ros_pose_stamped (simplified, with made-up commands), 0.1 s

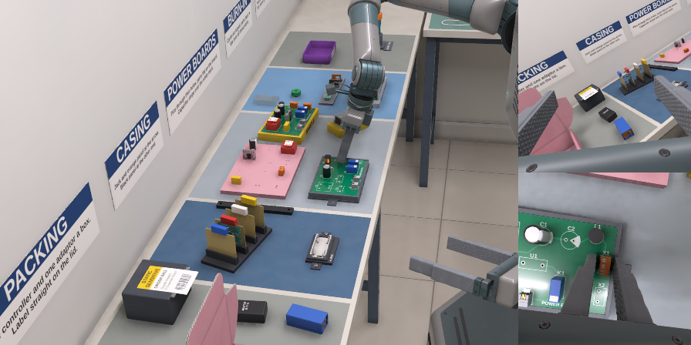R 539 -158 795, 27 -5 -96, -18 -98 0, 23. L 381 593 1038, 82 -57 -7, -57 -77 -28, 128. Base. Camera 549 1652 1871, 11 -84 -53, -99 -8 -7
right_pose: {position: {x: 0.5387, y: -0.1582, z: 0.7953}, orientation: {x: 0.986, y: -0.090, z: 0.138, w: 0.011}}
right_gripper: {position: 0.0227}
left_pose: {position: {x: 0.3809, y: 0.5928, z: 1.0376}, orientation: {x: 0.659, y: -0.318, z: 0.673, w: 0.109}}
left_gripper: {position: 0.1280}
base: {forward: 0.0000, left: 0.0000, turn_left: 0.000}

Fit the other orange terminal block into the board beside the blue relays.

right_pose: {position: {x: 0.5385, y: -0.1581, z: 0.8002}, orientation: {x: 0.986, y: -0.090, z: 0.138, w: 0.011}}
left_pose: {position: {x: 0.3807, y: 0.5929, z: 1.0376}, orientation: {x: 0.658, y: -0.318, z: 0.673, w: 0.108}}
base: {forward: -0.0001, left: 0.0000, turn_left: 0.000}
